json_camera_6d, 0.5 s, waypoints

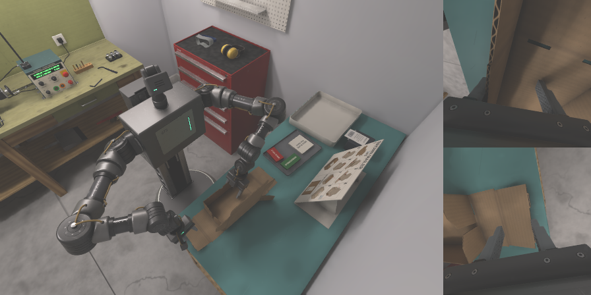R -141 390 1017, 31 51 81, -70 69 -17, 50. L 57 229 1188, -24 72 65, 70 59 -40, 72. Base. Camera 1098, -3 -62 -79
{"right": {"position": [-0.141, 0.390, 1.017], "rotation": [0.644, 0.511, -0.569, -0.699, 0.695, -0.167], "gripper": 0.050}, "left": {"position": [0.057, 0.229, 1.188], "rotation": [0.669, -0.360, 0.650, 0.702, 0.591, -0.396], "gripper": 0.072}, "base": [0.000, 0.000, 0.000]}

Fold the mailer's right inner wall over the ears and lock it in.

{"right": {"position": [-0.143, 0.412, 1.038], "rotation": [0.645, 0.512, -0.567, -0.643, 0.764, -0.042], "gripper": 0.050}, "left": {"position": [0.059, 0.233, 1.195], "rotation": [0.664, -0.367, 0.652, 0.702, 0.607, -0.373], "gripper": 0.072}, "base": [0.000, 0.000, -0.001]}
